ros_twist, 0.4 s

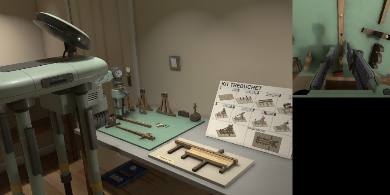R 583 257 887, 0 0 -100, -100 -4 0, 28. Base. Camera -460 -1110 1454, 65 71 -28, 71 -69 -8

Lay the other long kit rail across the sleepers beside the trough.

twist: {linear: {x: 0.002, y: 0.000, z: -0.074}, angular: {x: 0.00, y: 0.00, z: 0.00}}
gripper: {position: 0.028}
cmd_vel: {linear: {x: 0.000, y: 0.000}, angular: {z: 0.000}}
